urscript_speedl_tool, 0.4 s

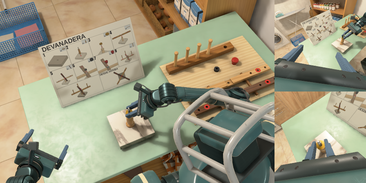R -75 1155 683, -71 70 5, 7 1 100, 27. L -322 956 460, 10 48 87, 88 36 -31, 110. Base. Camera 1291, -3 83 56, 100 4 0

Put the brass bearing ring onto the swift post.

speedl(in_tool([-0.010, 0.000, 0.008, 0.00, 0.00, 0.00]), a=5) # right
rq_move(254) # right
speedl(in_tool([0.000, 0.000, 0.000, 0.00, 0.00, 0.00]), a=5) # left
rq_move(0) # left
set_base([0.000, 0.000, 0.000])
